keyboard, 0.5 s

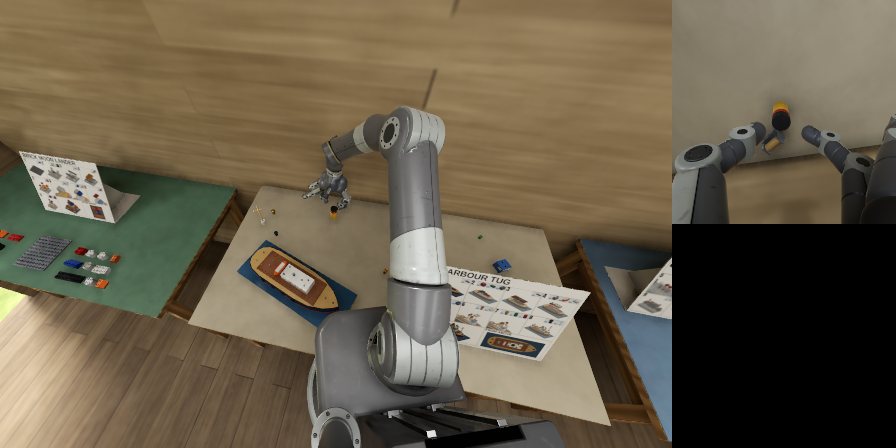R -14 809 684, -5 100 1, -92 -5 38, 43, tips 0 -34 176, 30 123 159, 0 32 178, -30 125 157. Base. Camera 926, 0 82 57, 100 0 0

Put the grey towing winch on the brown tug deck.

> d3 f11 w4
